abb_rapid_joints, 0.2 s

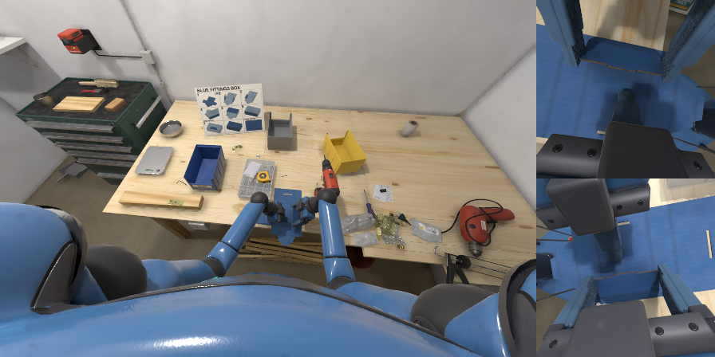R joints -5 1 93 26 -93 -85, 444 -89 864, 0 44 -90, 100 2 1, 86. L joints -22 4 82 30 -75 -72, 431 -40 829, 1 -53 -85, -100 -2 0, 0. Torso joints 771. Base. Camera 98 9 1685, 55 6 -83, 10 -99 0
T_ROB_R: MoveAbsJ [-4.6,1.5,93.5,25.8,-92.6,-85.1], vmax, fine, tool0;
T_ROB_R: g_MoveTo 86.4;
T_ROB_L: MoveAbsJ [-21.6,3.9,82.5,30.3,-75.1,-72.4], vmax, fine, tool0;
T_ROB_L: g_MoveTo 0.0;
Set_torso [771.1];
Set_base [0.0,0.0,0.0];

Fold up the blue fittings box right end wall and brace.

T_ROB_R: MoveAbsJ [-5.6,1.8,91.9,19.9,-92.0,-84.7], vmax, fine, tool0;
T_ROB_R: g_MoveTo 80.3;
T_ROB_L: MoveAbsJ [-21.7,4.1,81.8,30.0,-74.9,-72.3], vmax, fine, tool0;
